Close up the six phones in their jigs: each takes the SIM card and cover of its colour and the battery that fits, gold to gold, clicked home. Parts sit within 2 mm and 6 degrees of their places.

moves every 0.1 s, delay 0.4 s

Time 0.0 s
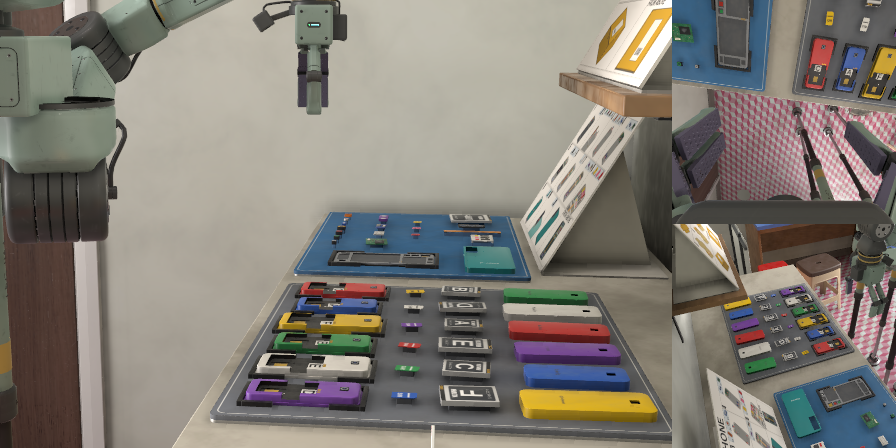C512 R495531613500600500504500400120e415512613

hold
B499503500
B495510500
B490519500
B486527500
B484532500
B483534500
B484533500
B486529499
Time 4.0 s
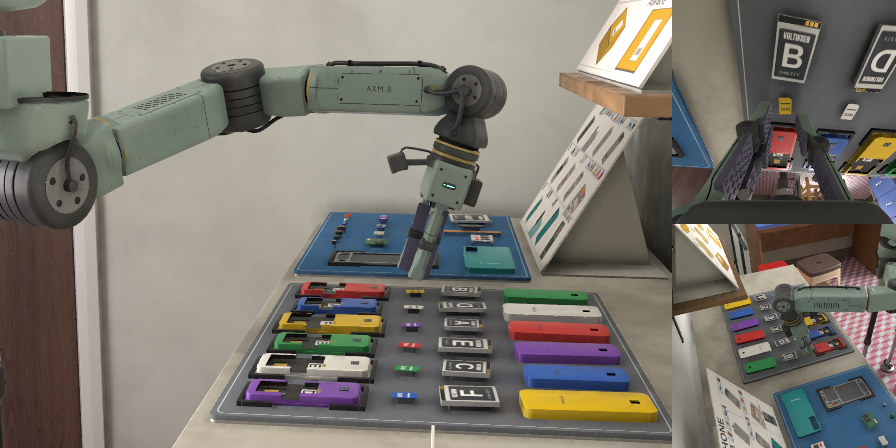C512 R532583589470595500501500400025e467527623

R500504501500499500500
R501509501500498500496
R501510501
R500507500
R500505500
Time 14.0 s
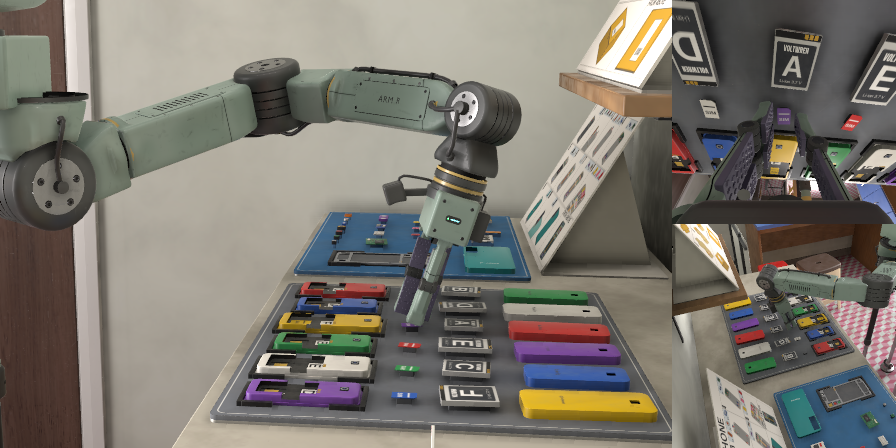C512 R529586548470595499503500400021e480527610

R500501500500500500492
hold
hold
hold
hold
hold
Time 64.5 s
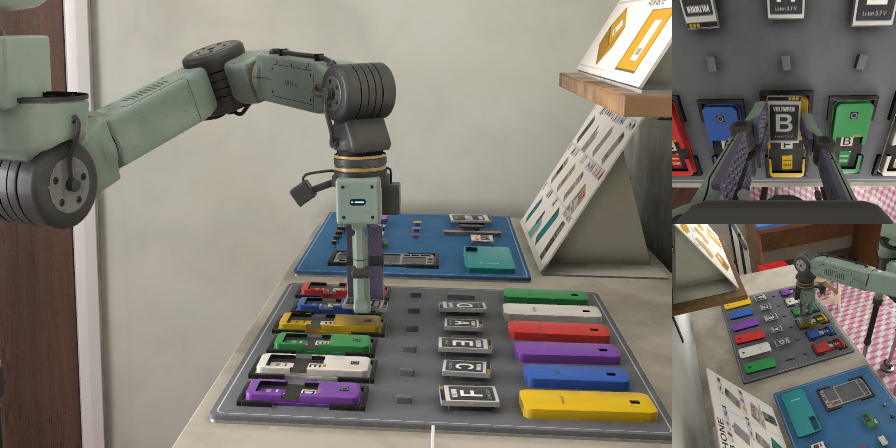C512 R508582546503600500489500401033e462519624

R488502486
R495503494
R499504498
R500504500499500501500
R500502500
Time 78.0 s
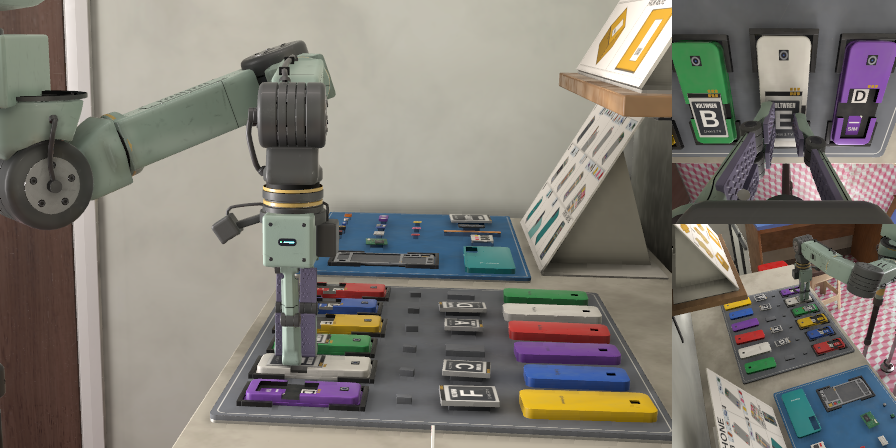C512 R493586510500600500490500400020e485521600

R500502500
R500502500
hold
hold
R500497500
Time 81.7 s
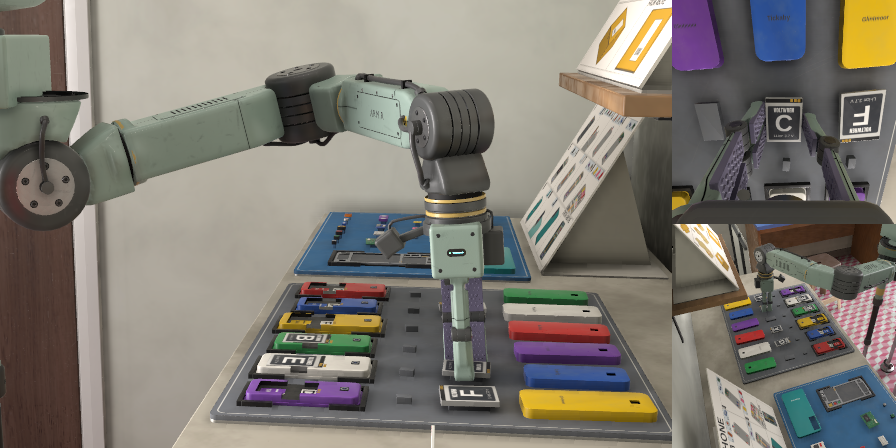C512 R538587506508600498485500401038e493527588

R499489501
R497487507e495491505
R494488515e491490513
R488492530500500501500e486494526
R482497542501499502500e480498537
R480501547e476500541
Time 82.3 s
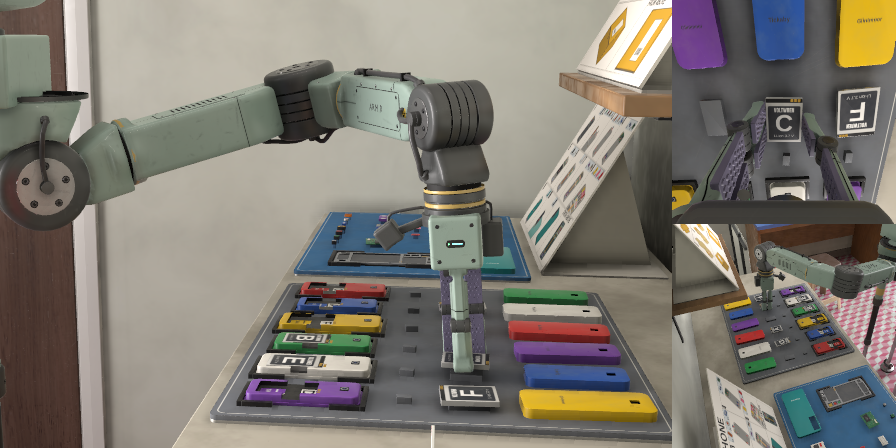C512 R538584507508600498485500401037e492525589

R479501548500499502500e472500542
R480500547e470501539
R479501548501499502500e467502538
R480501547501499502500e467503534
R479500548e463503534
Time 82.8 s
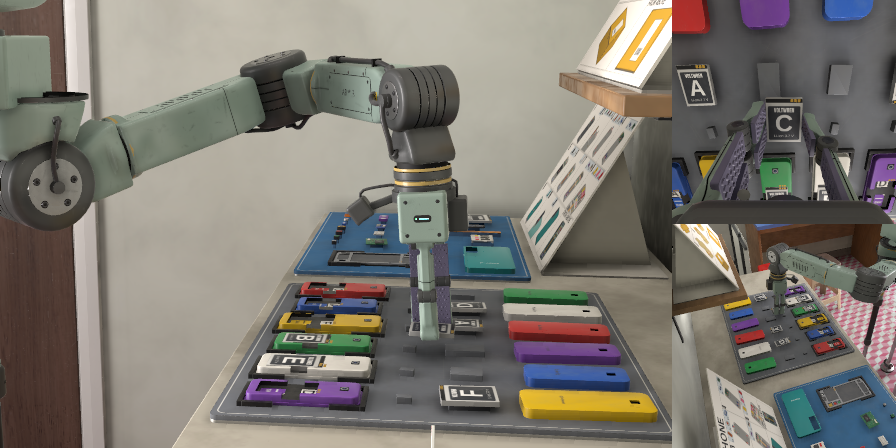C512 R528582528507600499487500401037e481523608

R480500548500500502500e461503531
R480501547500500503500
R480500547501499503500
R480500547
R480500547501499501500e456506521
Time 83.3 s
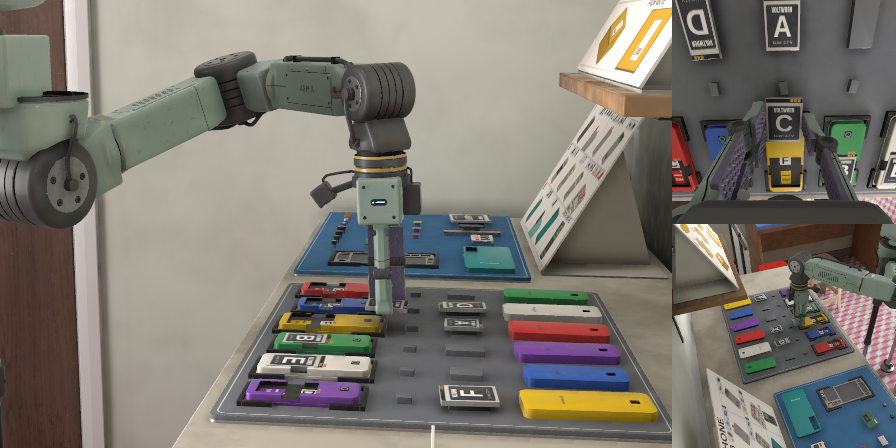C512 R517582554505600499488500401037e460525627

R480501547501499502500e457504517
R482501542e462503512
R485500535500499502500
R489500525
R493502516
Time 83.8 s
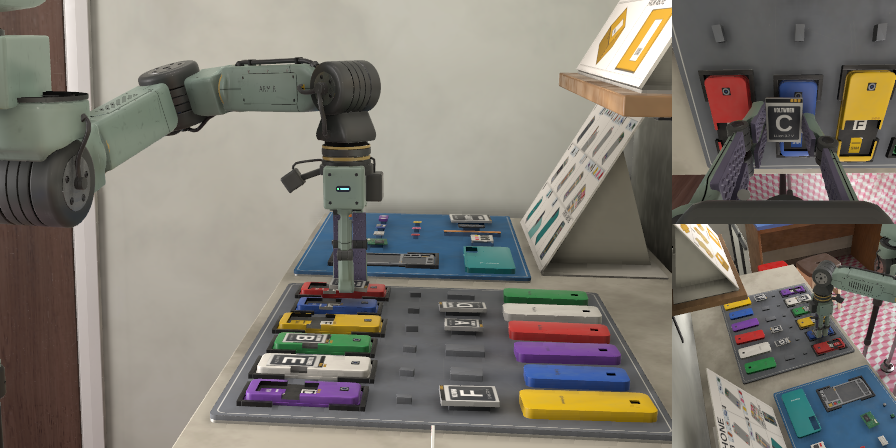C512 R506582580501600500489500401037e437529639

R497503507
R499504502
R500504500
R500503500501500500500
hold
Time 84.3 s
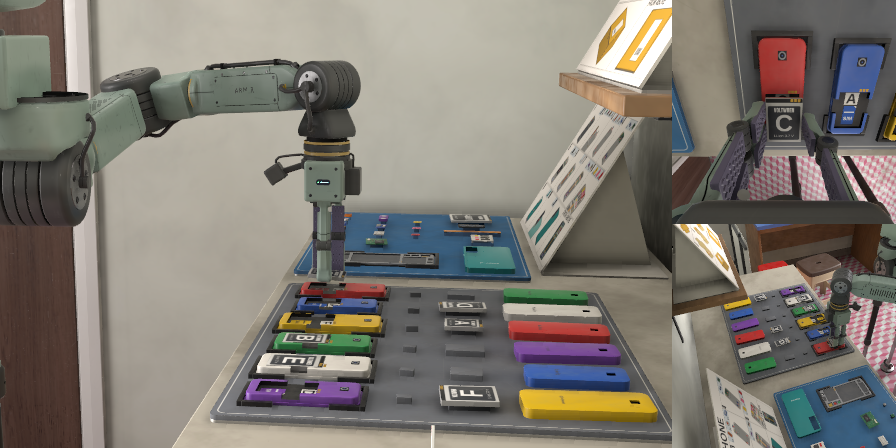C512 R500583592500600499490499400037e425531642

hold
hold
R500501500
R500503499
R500504499
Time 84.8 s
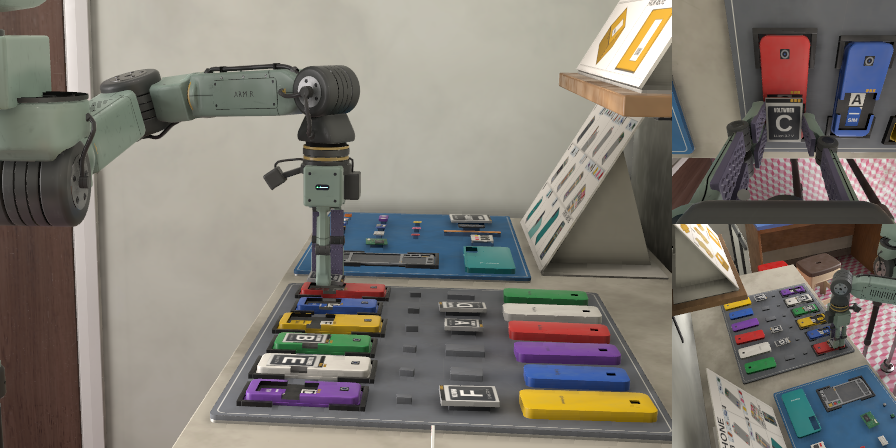C512 R500584592500600500490500400037e426531643

R501504500
hold
R501501500
hold
R501500500500500500504
hold
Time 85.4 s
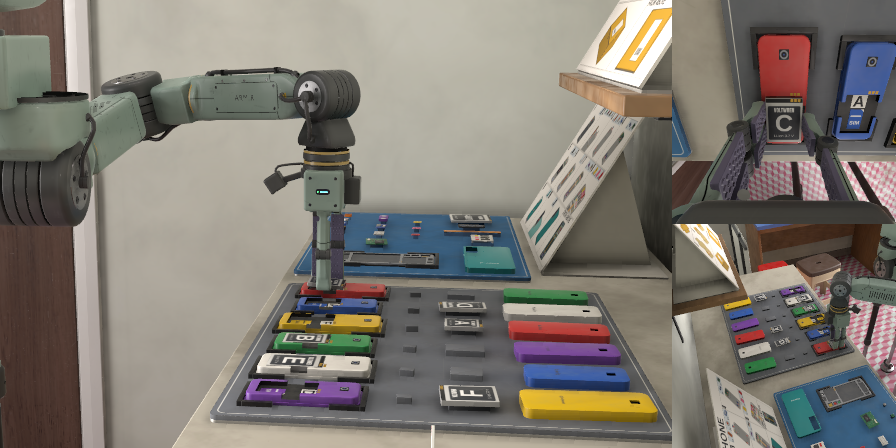C512 R500586592500600500490500400037e426532643

hold
hold
hold
hold
R500498500
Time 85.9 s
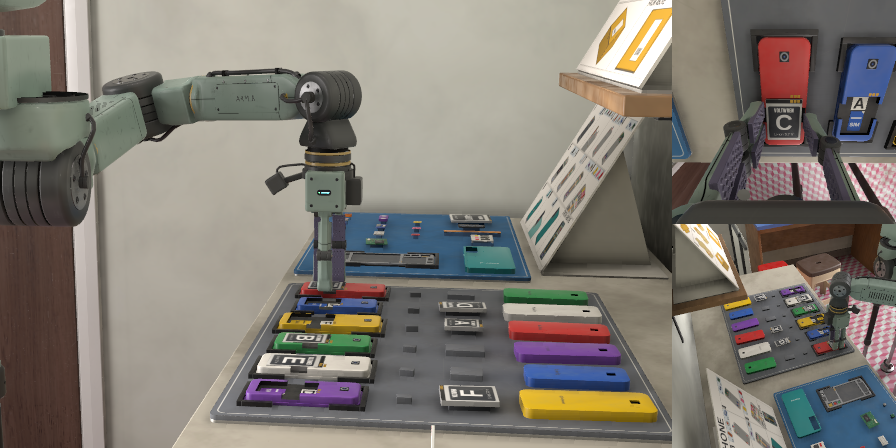C512 R501586592500600500490500400042e426532643

R500496500
R500496500
hold
hold
R500500500500500500478
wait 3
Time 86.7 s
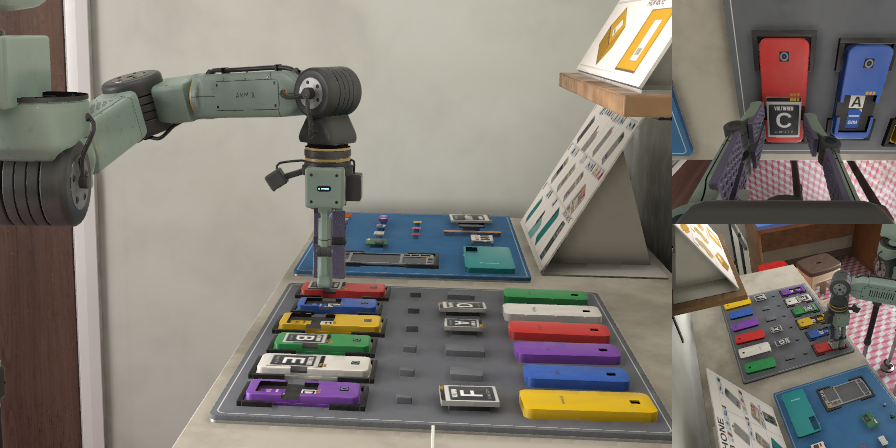C512 R501585592500600500490500400042e426532642

hold
hold
R500501500
R500503500
R500505500
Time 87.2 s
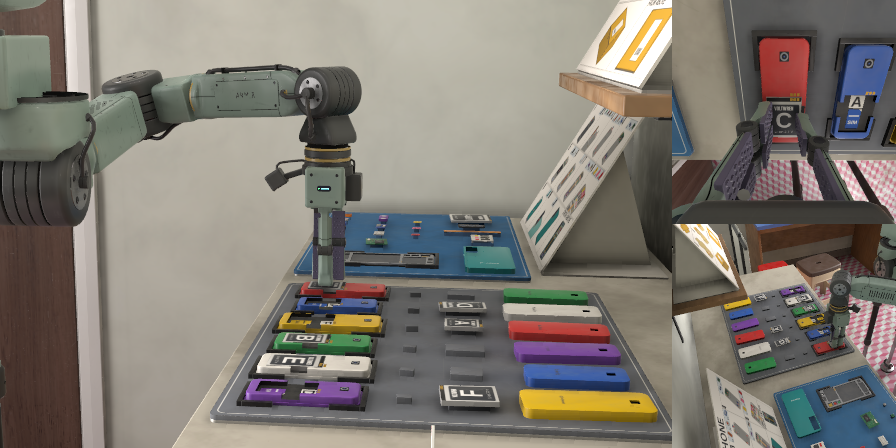C512 R501585592500600500490500400019e426532642

R500507500
R500508500e500501500
R500511500e499503501
R500514500e500505501
R500515500500500501500e500505501
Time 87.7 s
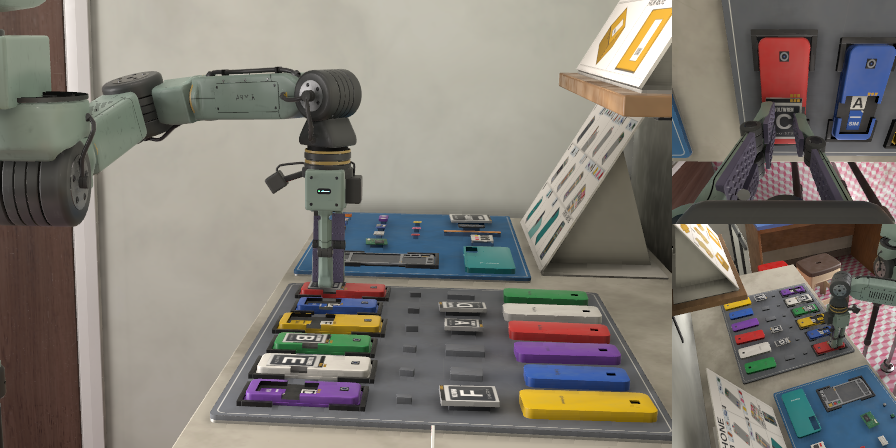C512 R501586592500600500490500400020e426533643

hold
R500509500
R500503500
R500502500
hold
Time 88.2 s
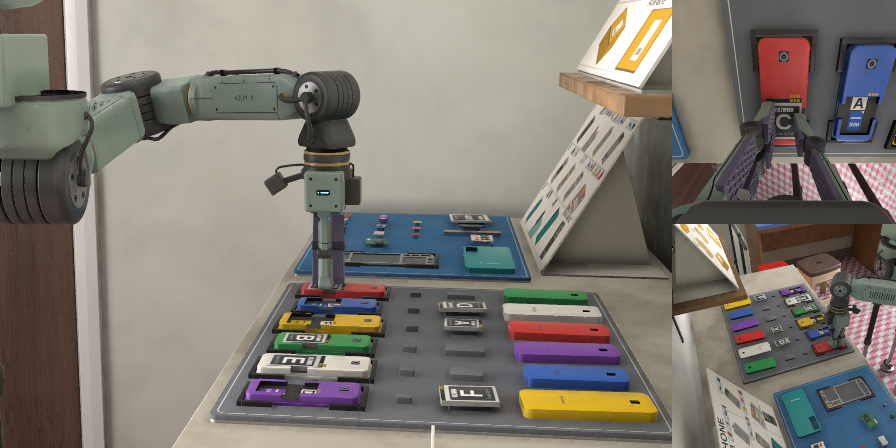C512 R501586592500600500490500400019e426532643

hold
R500497500
R500492500500501500524
R503490499500506500500
R507493496500514500500
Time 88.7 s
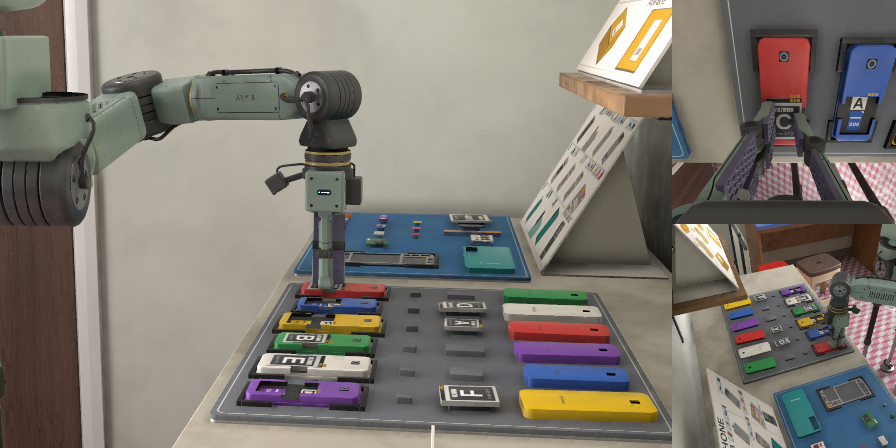C512 R501586592500600500490500400019e426532643

R514497492500527499500e516505498
R519499489500538499500e523507496
R521499488499542499500e525509495
R523500487499543499500e526509494
R522500487499544499500e526509493
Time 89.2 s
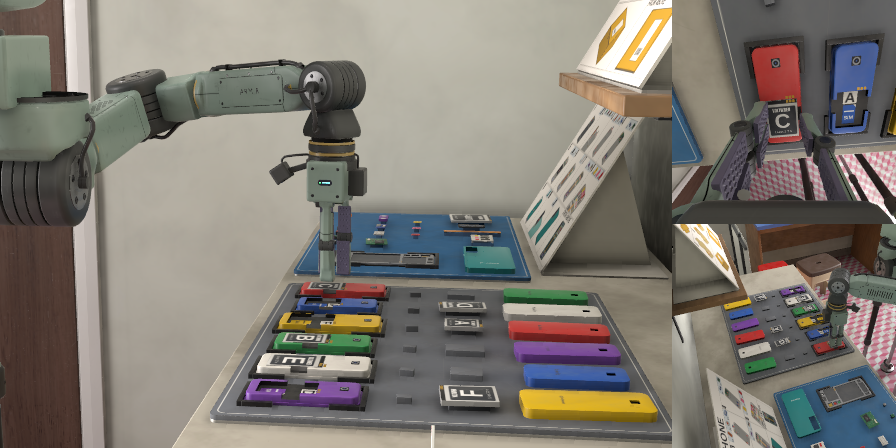C512 R504583590500600500468500405042e430532642

R522500487499544499500e526510492
R522500488499544499500e524510492
R522500488499544499500e525509490
R521500487499543499500e524505489
R522500487499544500500e523492487
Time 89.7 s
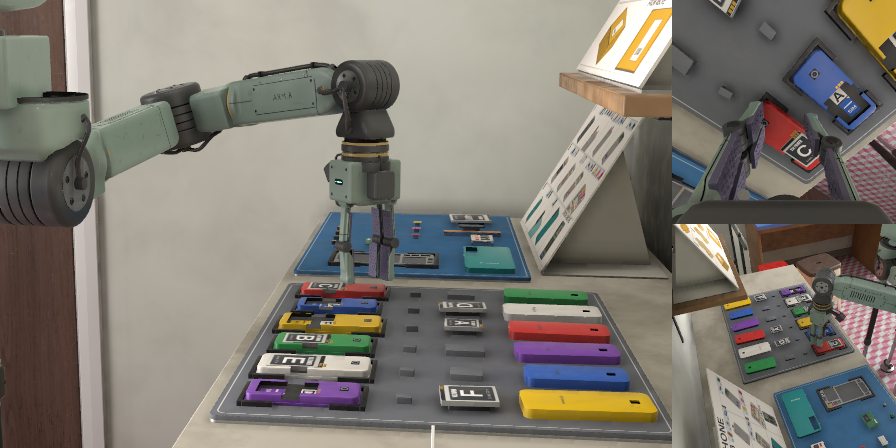C512 R516582583501600497409499458043e444537638

R522500488499545500500e522489486
R521500488498543500500e524499485
R522500487499544500500e525504484
R522500487499545500500e524495482
R521500488499545501500e522488481
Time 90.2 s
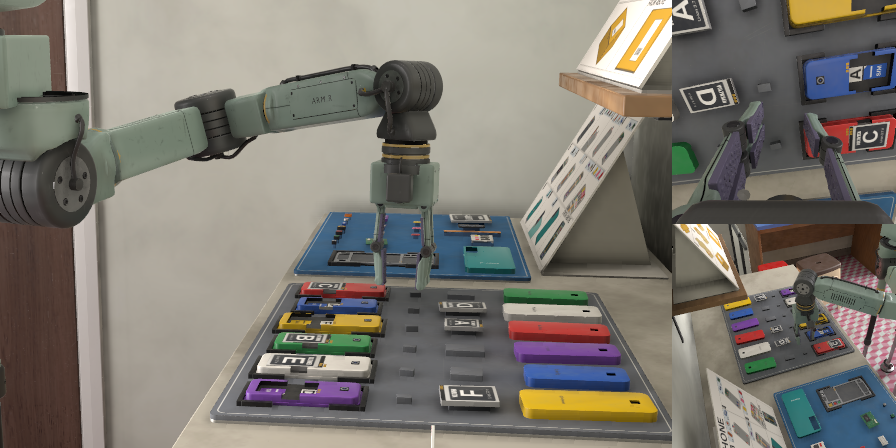C512 R528582577497600496408499539043e458537632

R521499488499543500500e521492481
R520501489500539500500e520500482
R517502491500534500500e518504484
R512503494500524500500e512503489
R507503496500515500500
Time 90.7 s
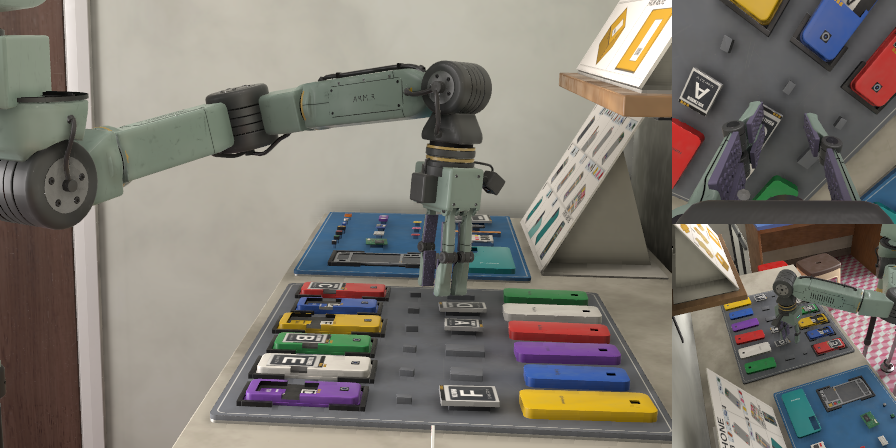C512 R540582570492600497467500594043e471535622

R503503498500507500500
R501502499
hold
hold
R500503501500499500500
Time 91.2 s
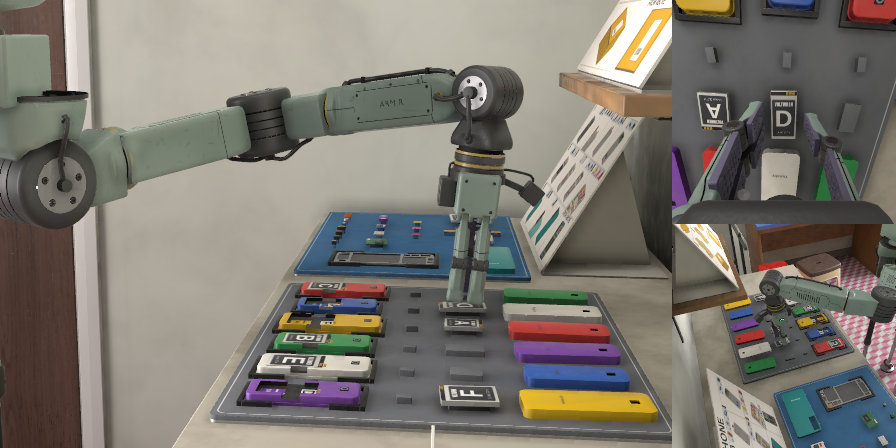C512 R546583567491600501506500600043e477536617

R500506502500499500493
R500508501500499500500
R500507500
R500505500
R500504500
hold
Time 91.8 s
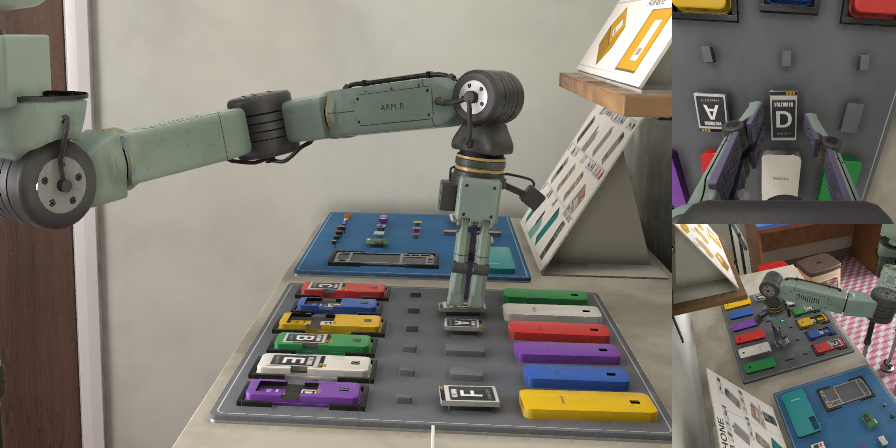C512 R546585567491600500505500600043e477538617

hold
R500500500500500500491
hold
hold
hold
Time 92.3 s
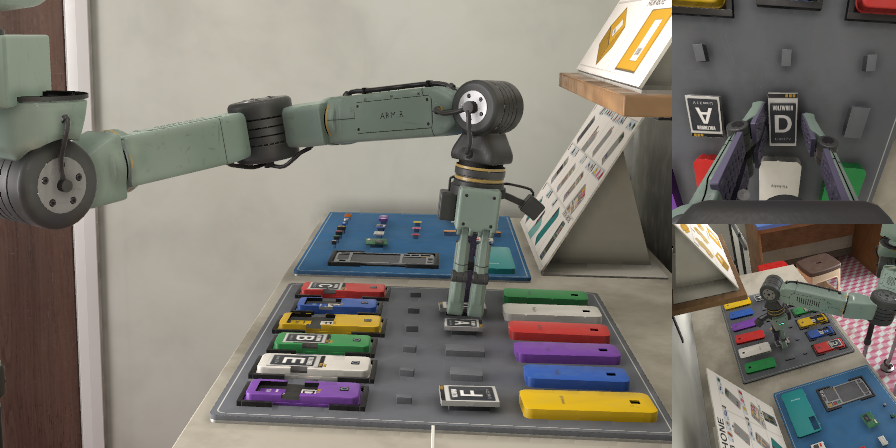C512 R546588567491600500505500600036e477539617

hold
R500500500500500500497
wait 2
R500494500
R500489499500499500500
R497487494500494500500
R492488488500486500500e499490499
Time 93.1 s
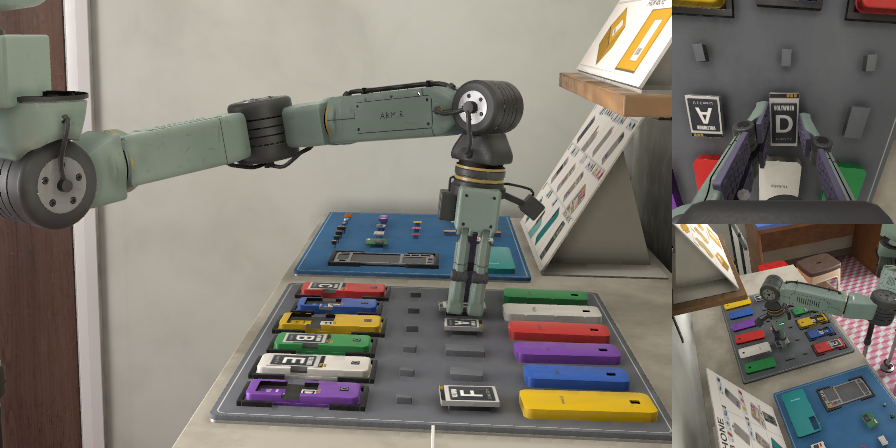C512 R546588567491600500505500600029e477539617

R483493477500474499500e496490502
R476498468500463499500e496494503
R474500463500457499500e497492501
R473500461501455499500
R473500462501455499500
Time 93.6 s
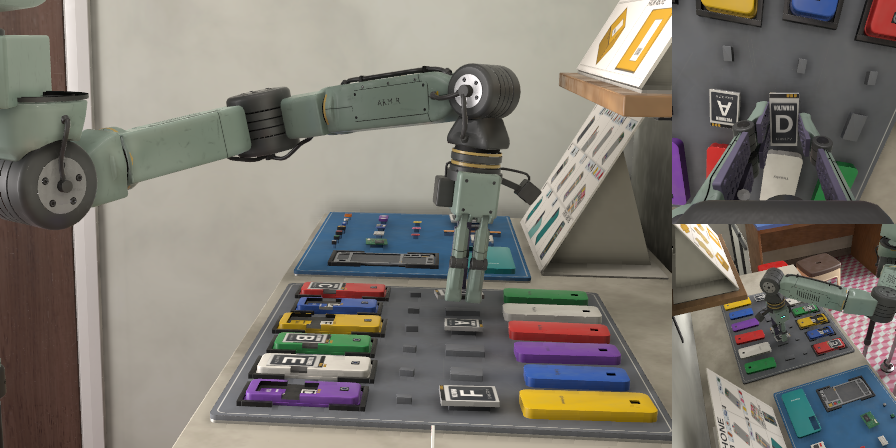C512 R542582562492600499482500598029e476535617

R473500462500456499500e502487494
R472500461500455500500e503482491
R473500461500455500500e505480487
R474500462500456500500e507481484
R473500463501456501500
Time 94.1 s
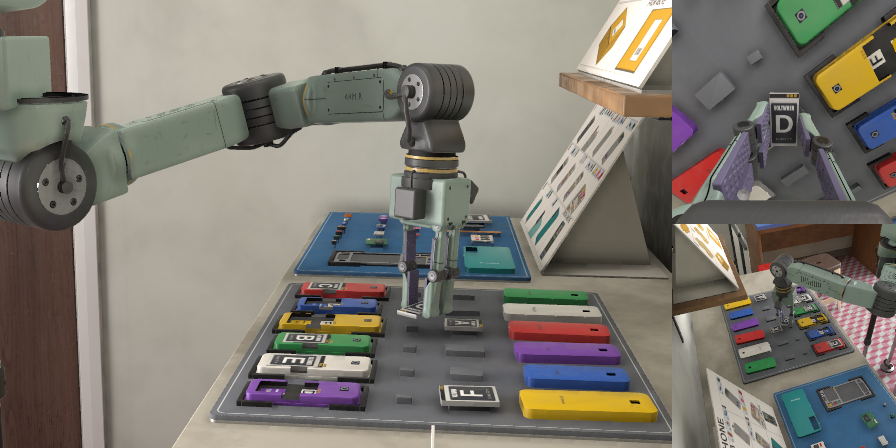C512 R528582541498600496417500555029e476530616

R472500462501455501500e515494478
R473501462501455500500e516498477
R473501462500455501500e518501474
R473499462500455501500e517498471
R474500463500456501500e518502468
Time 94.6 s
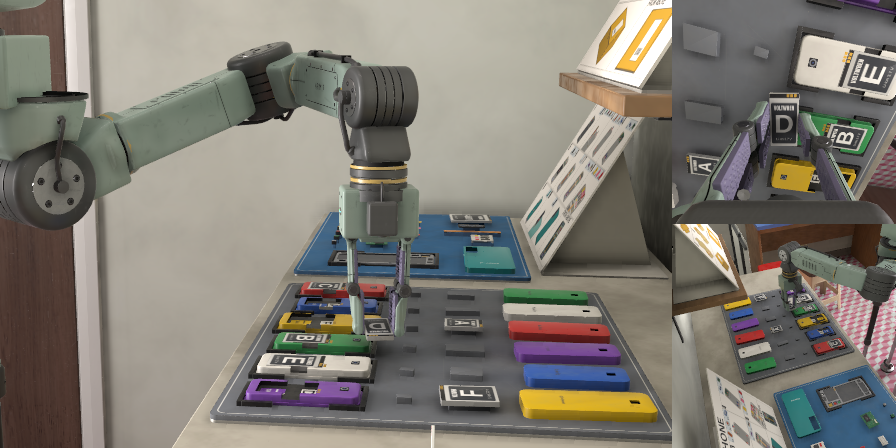C512 R513582520501600497403500476029e481521607

R474500463500457501500e516500467
R476500466500460501500e516505468
R479500472500466501500e512503472
R486501480500476501500
R491502488500485501500
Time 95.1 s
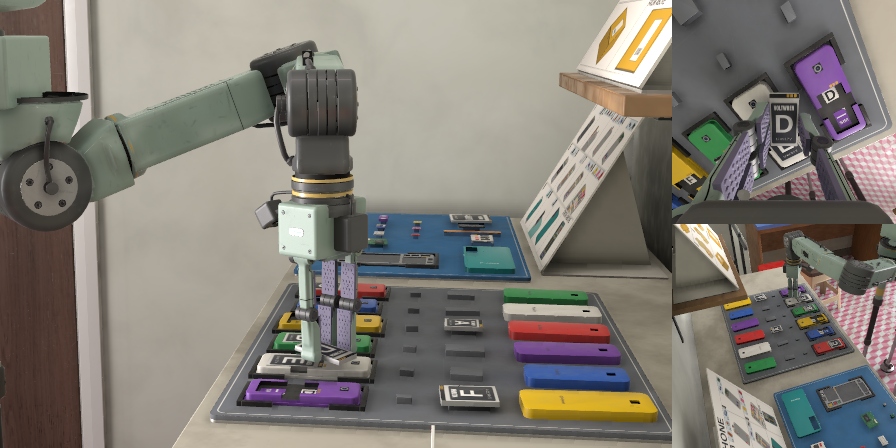C512 R498582499501600500452500412029e490520590

R496503495499493501500
R499504499
R500504500
R500502500500500500500
R500501500
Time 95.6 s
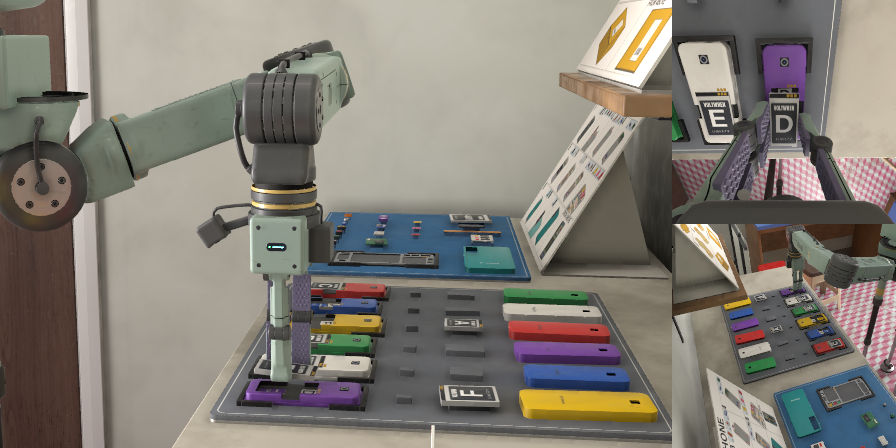C512 R491583490500600500490500401029e494520580

hold
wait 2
R501502500
R501503500
R501504500
R501503500
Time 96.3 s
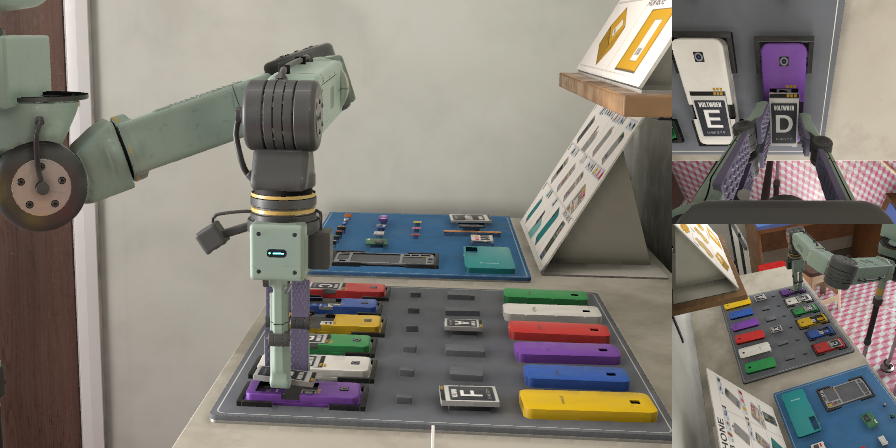C512 R491584490500600500490500400029e494521580

R501502500
R502501500
R501501500
R500501500500500500504
hold
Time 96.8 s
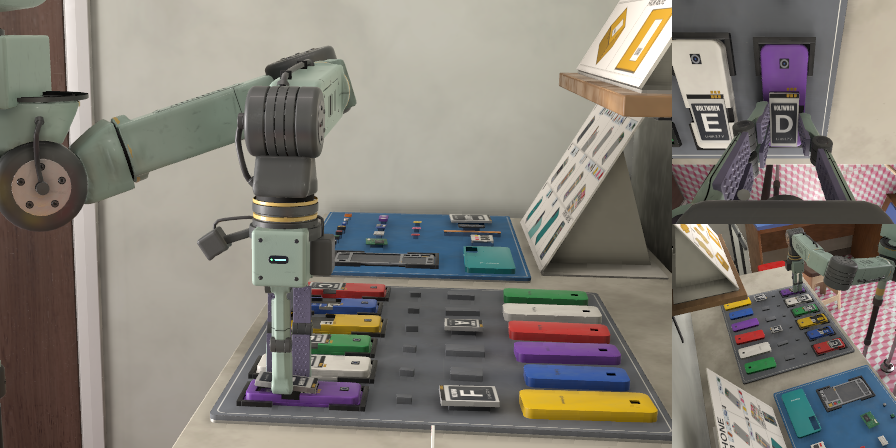C512 R492586490500600500490500400029e494522580

R500501500
hold
hold
hold
R500498500
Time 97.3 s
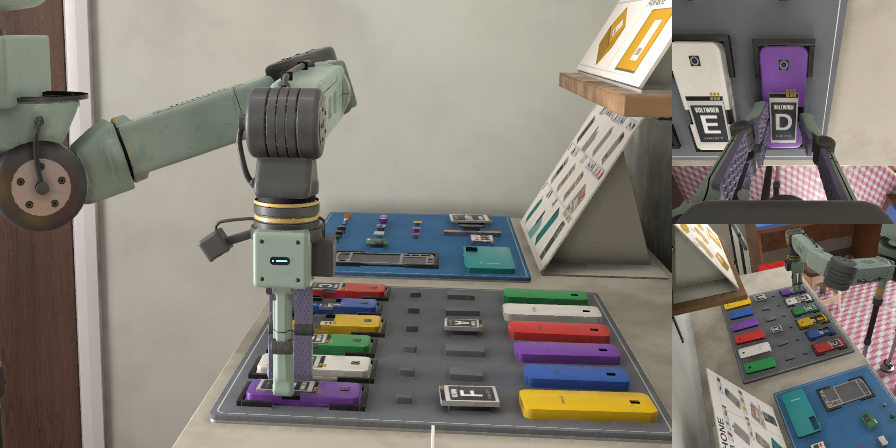C512 R492586490500600500490500401033e495522580

R500495500
hold
hold
R500500500500500500480
hold
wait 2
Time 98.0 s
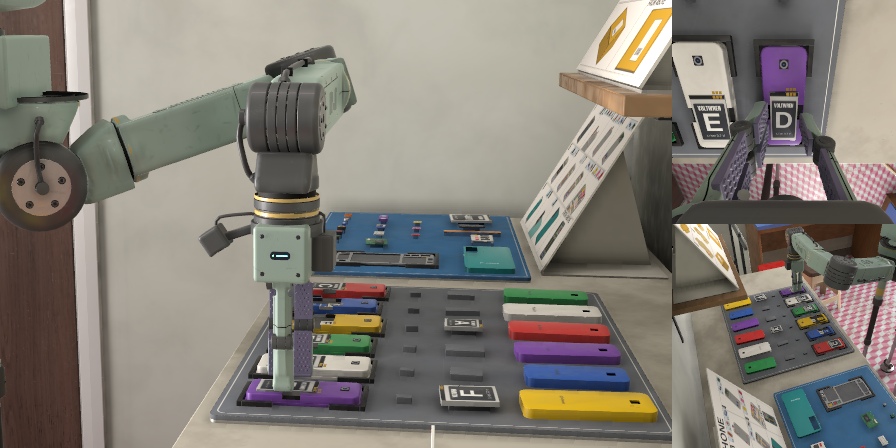C512 R492585490500600500490500400034e494521580

hold
hold
hold
R500503500
R500505500
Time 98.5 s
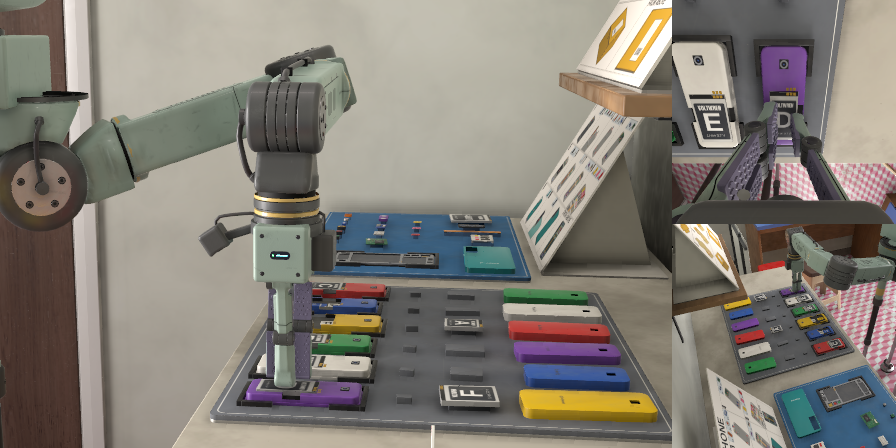C512 R492585490500600500490500400014e494521580

R500507500
R500508500
R500512500
R500514500
R501515500
hold
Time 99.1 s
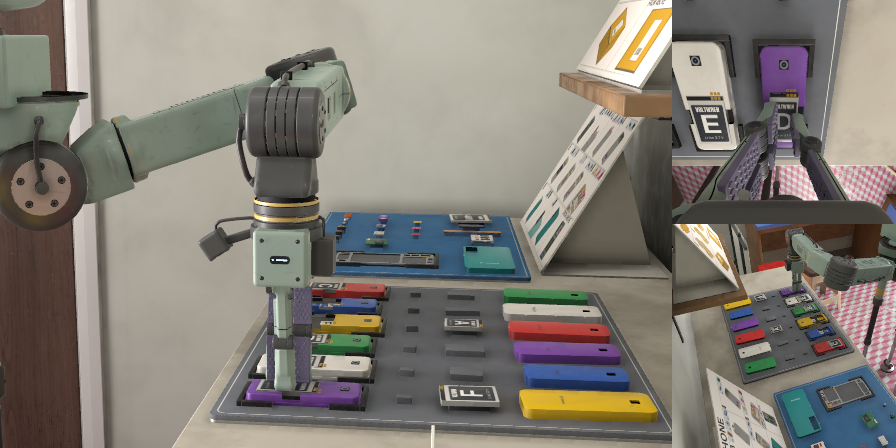C512 R492586490500600500490500400014e495522580

R500509500e500500500
R500503500
R500502500
hold
hold
R500497500
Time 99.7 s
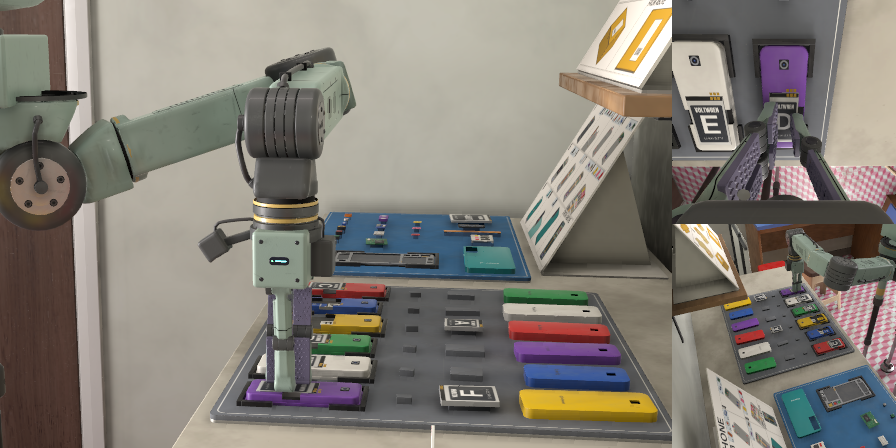C512 R492586490500600500490500400014e494521580

R501492500500501500540
R504490500500507500540
R508492499500515500540
R516496499500529499540e503509499
R523499498499542498500e504513499
R525500497499548499500e505516499
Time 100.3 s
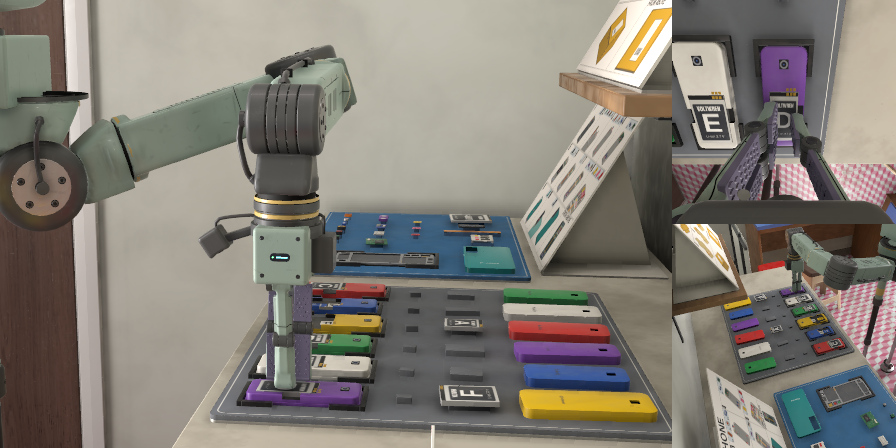C512 R493584490500600500488500401015e494521580

R525500497499549499500e505517498
R525500498499550499500e504515498
R526500498499550499500e504515498
R525500498499549499500e504514496
R525500497498550499500e504513494
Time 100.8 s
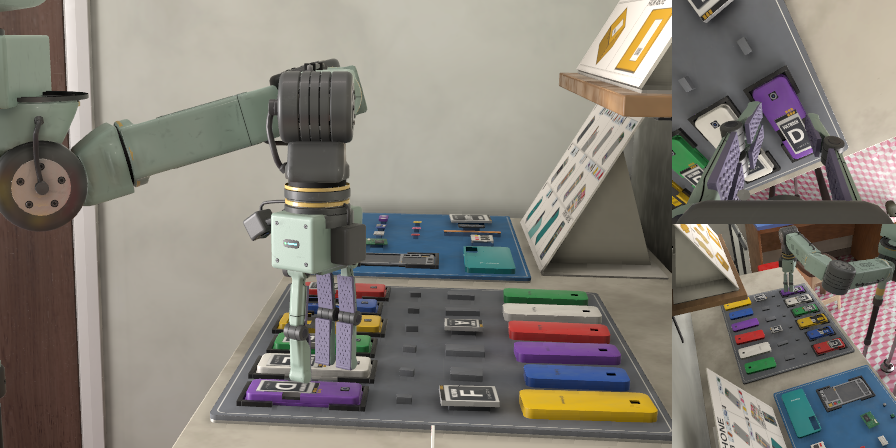C512 R503582489501600498429499430055e497528580

R525500497498550499500e504512492
R525500498499548500500e504510490
R525500498499549500500e504508488
R524500498499550500500e504507486
R525500498499550500500e503504486
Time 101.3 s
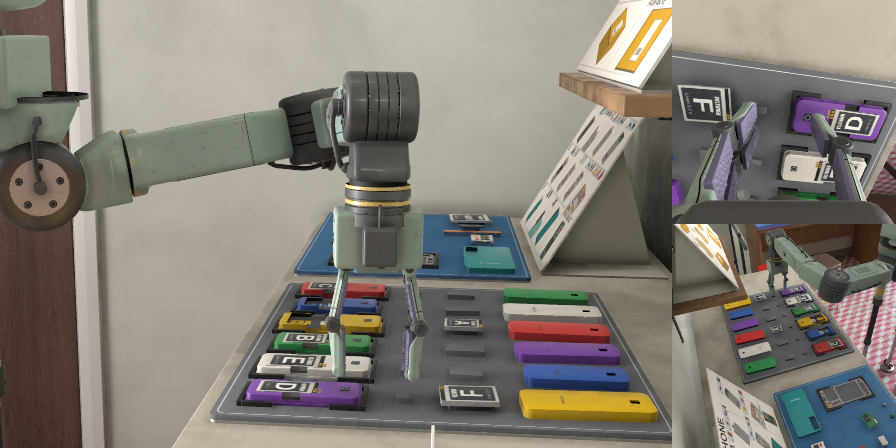C512 R517582488499600495401499515057e499536577

R524501498499547501500e503503484
R523501498499544501500e503504483
R519502498499538500500e502503486
R514502499500528500500e501501489
R508502499500517500500e500500494
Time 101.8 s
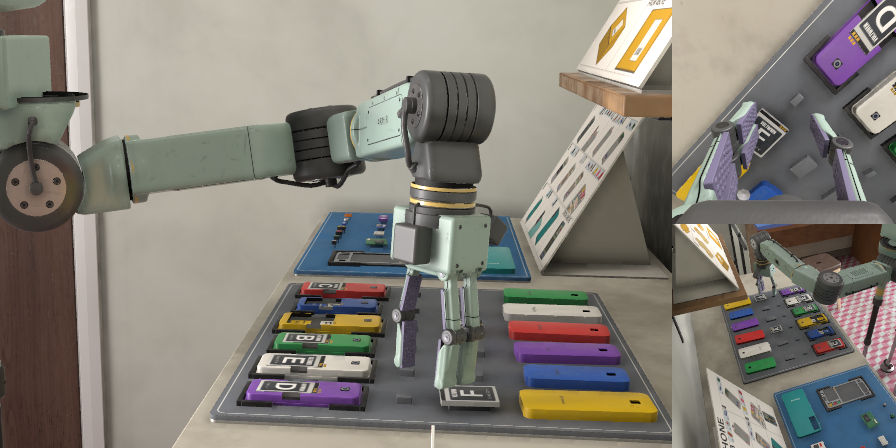C512 R530582487493600497452499588057e501539569

R503503499500508499500
R501503500500502499500
hold
hold
hold
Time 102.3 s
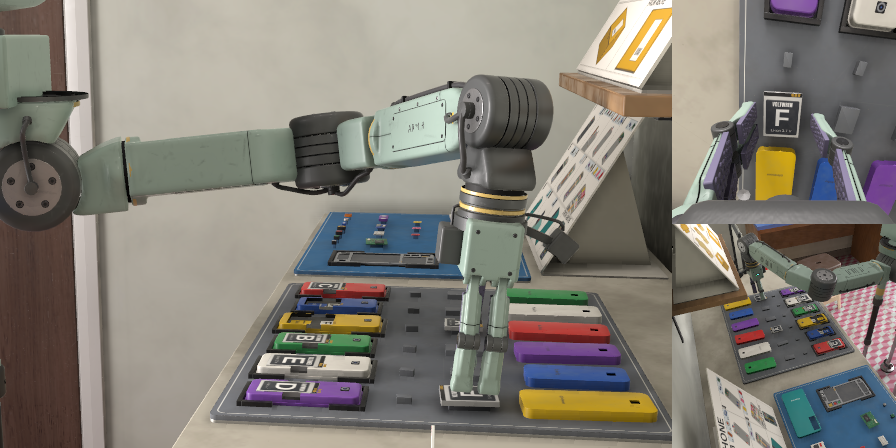C512 R538583486491600500503500600057e502540564

R500503500500501500500
R499506499500501500493
R499507499500501500500
R500506499
R500505500
R500504500
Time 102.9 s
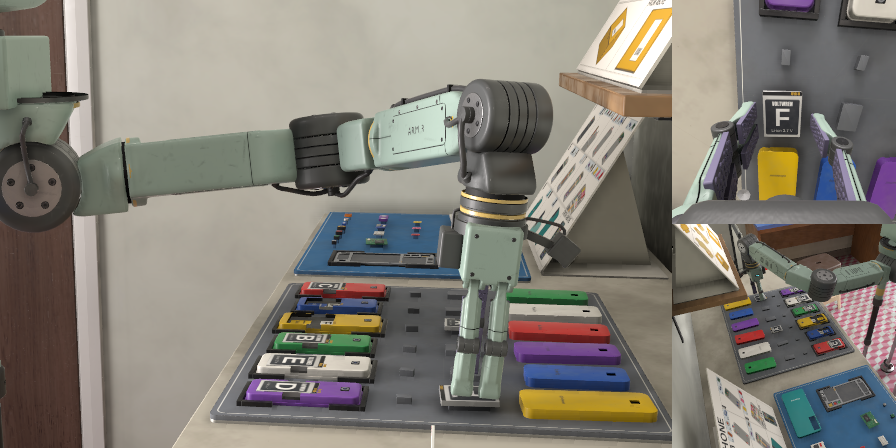C512 R538585486491600500504500600057e502541564

hold
R500501500
R500500500500500500491
R500500500
hold
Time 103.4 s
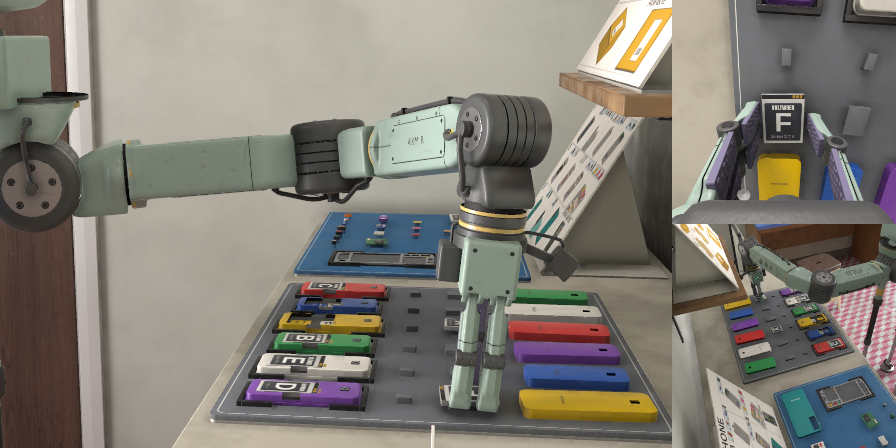C512 R538587486492600500505500600050e502542564

hold
hold
R500500500500500500497
hold
hold
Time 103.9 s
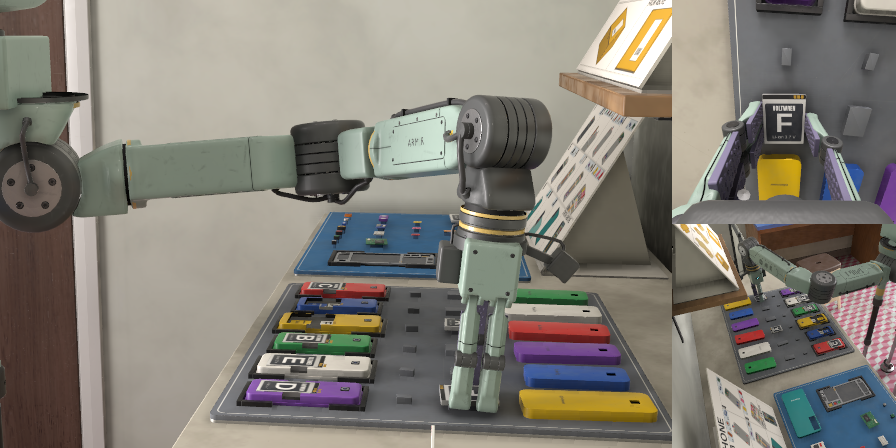C512 R538588486492600500505500600043e502542564

R500495500
R499489501500499500500
R497487504500494500500e498486506
R494489510500486500500e496479515
R488493520500473499500e494484529
R482497529500462499500e491493542
R480499532500457499500e489497544
R479500532500456499500e487495541
